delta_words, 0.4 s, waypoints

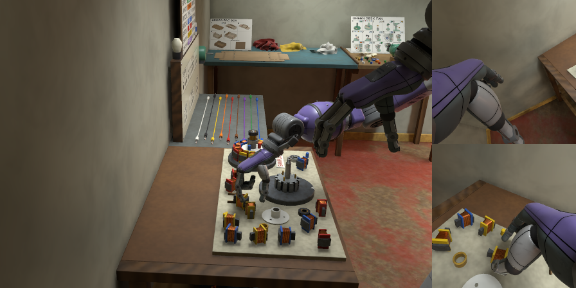R 103 610 1047, 1 94 -34, -100 0 -3, 24, tips 15 18 124, 16 71 125, 6 43 74, -10 40 66. L 225 269 628, 0 100 0, 100 0 0, 96, tips 15 12 123, 21 -106 124, 4 -106 125, -13 -107 122. Base. Camera 684, 0 39 92, 100 -1 0

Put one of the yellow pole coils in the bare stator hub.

R right 0 tipaway 0 close 20t501511498i501491498m500500500r500501499 L left 1 tipaway 0 B500500500
